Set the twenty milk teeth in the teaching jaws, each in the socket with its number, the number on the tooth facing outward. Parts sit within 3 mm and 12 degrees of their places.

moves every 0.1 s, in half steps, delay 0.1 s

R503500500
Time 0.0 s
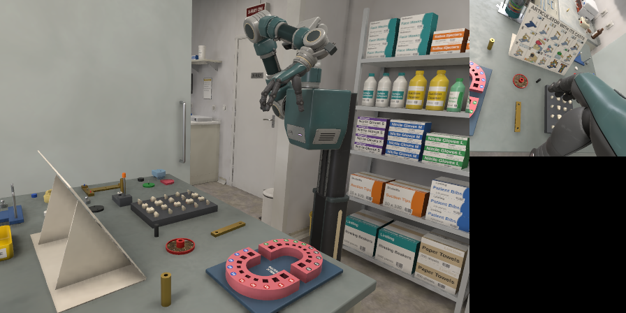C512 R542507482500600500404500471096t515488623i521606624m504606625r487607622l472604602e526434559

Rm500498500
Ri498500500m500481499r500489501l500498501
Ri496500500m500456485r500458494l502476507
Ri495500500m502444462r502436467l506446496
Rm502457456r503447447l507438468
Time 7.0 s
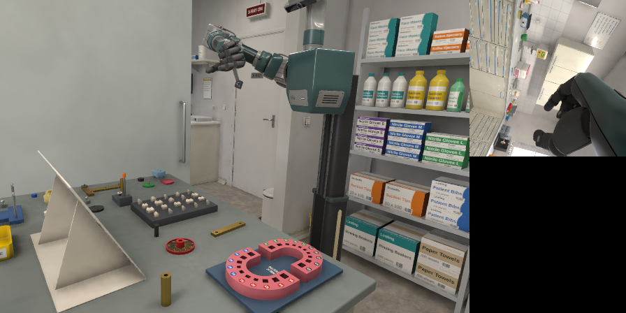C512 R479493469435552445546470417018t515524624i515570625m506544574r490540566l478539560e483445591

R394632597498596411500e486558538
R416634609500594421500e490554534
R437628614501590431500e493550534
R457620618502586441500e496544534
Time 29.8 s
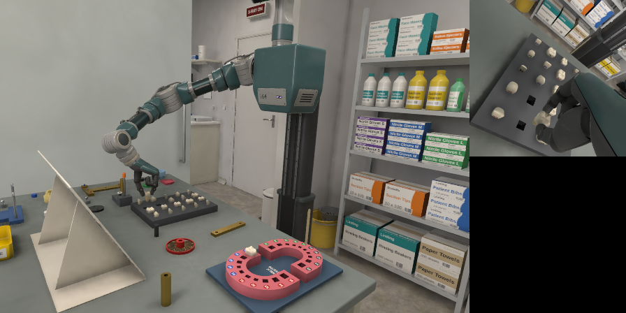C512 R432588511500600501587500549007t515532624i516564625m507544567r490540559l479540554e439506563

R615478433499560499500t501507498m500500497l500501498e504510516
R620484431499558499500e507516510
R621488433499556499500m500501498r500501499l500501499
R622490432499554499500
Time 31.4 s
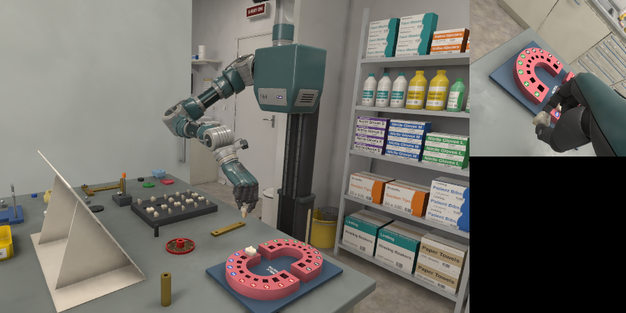C512 R520582459501600500568500426007t515533624i516564625m507545563r490543556l478542551e457531540

R601508444500546500500
R581512454500542500500
R550518472500530500500
R523524489
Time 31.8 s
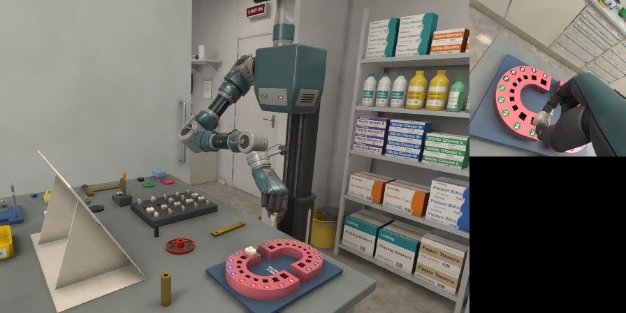C512 R540584448500600500541500409007t515533624i516564625m507545563r490543556l478542551e474543532

R504522499
R501512501499500501500
hold
hold
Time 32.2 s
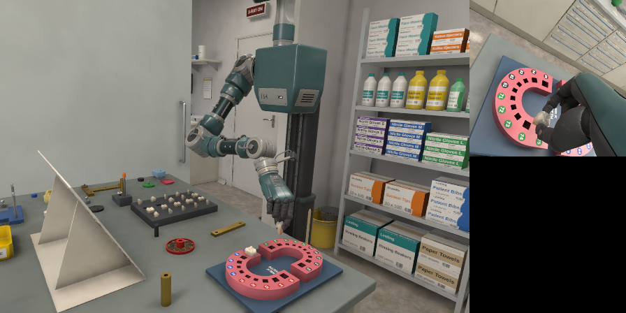C512 R540587448500600500539500408007t515533624i516564625m507545563r490543556l478542551e476544532

hold
R503510497
R504522496501500501500
R506532497
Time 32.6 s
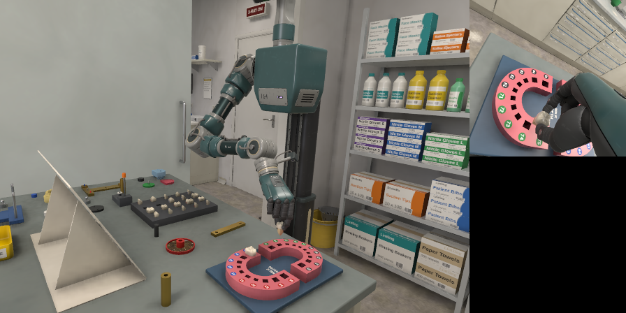C512 R541589448500600500539500408007t515533624i516564625m507545563r490543556l478542551e477545532

R504534499
R501534501
R501530501
R501526501
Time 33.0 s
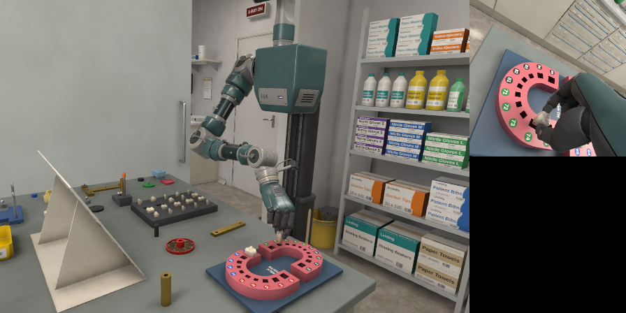C512 R541596448499600501539501408007t515533624i516564625m507545563r490543556l478542551e478546533

R500520500
R501514501
R501510501
hold
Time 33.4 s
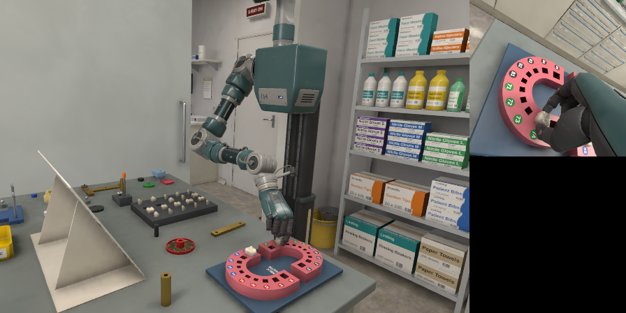C512 R541600448499600500539501408007t515533624i516564625m507545563r490543556l478542551e479547534

hold
hold
R503498500501500501500t500503499i500496499
Rt500501500i500499500
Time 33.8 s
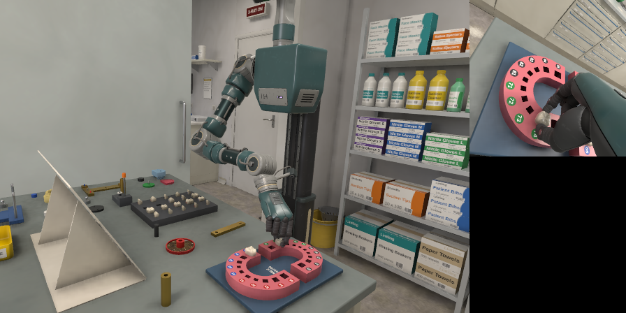C512 R541600448499600500539501408007t515533624i516564625m507545563r490543556l478542551e479547534

R503498500t500499500i500501500
Rt500498500i500502500
R501498501i500502500
R503494500
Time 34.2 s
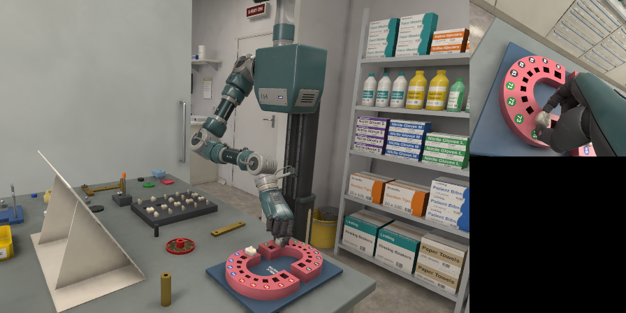C512 R541599448499600501539501408010t515530624i516566625m507545563r490543556l478542551e479547534

R503480500t500497500i500501500m500499502r500499502l500499501
R499466501500496500500t500496500m500499506r500498504l501498503e480486491
R483450514500484500500r501497505l501498506e452468493
R462442527500468500500i499501500m500500506r500499506l500499503
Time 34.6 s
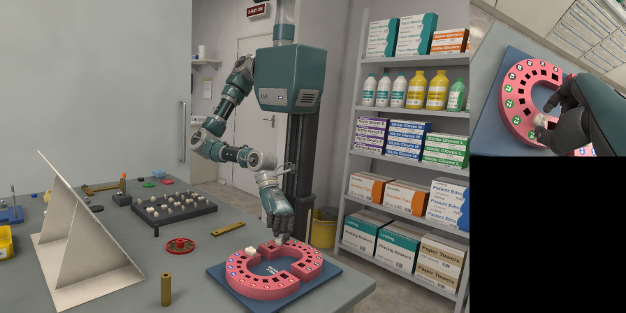C512 R540595448499600501541501409013t515527624i516567625m507544566r490541558l478540553e475544533

R434456546500454500500t500499501m500500506l500500502
R415478558500446500500r500500504l500500502
R409494561500446500500r500500502
R413500557500450500500m499500502r500500502
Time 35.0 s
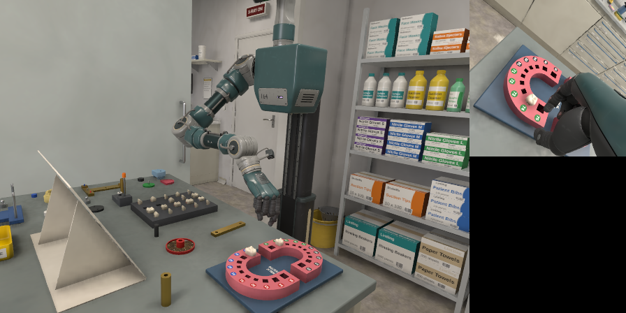C512 R523587459498600500572501430015t515526625i515568625m507544573r490540564l478539557e455529539

R421502553500456500500r500500502l500500502
R425504549501458499500
R425504549501458499500l501500501
R422506549500458500500l501500501
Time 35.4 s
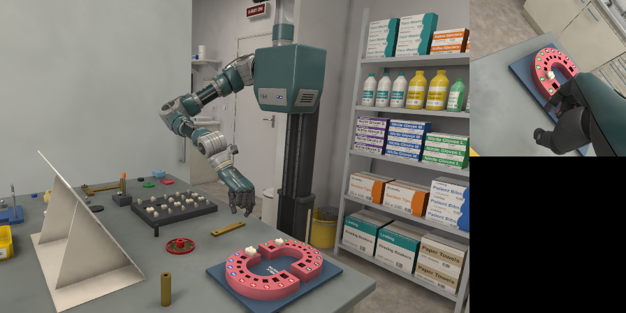C512 R508587469499600500588501452015t515526625i515568625m506543574r490540566l478539559e445518547

R418506553500454500500t500499500
R412506555500452500500
R408506559501448501500
R402506562501442501500
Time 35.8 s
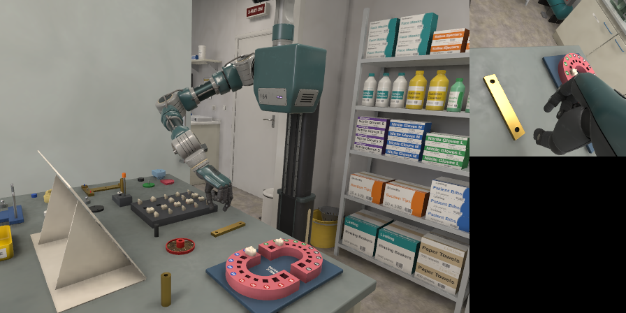C512 R490589480500600499599500483015t515525625i515568625m506543574r490540566l479539560e442513555

R395506566501436501500e485472514
R389506569501434501500e487472510
R389506569501430501500e489474502
R395508566501430501500e492478497
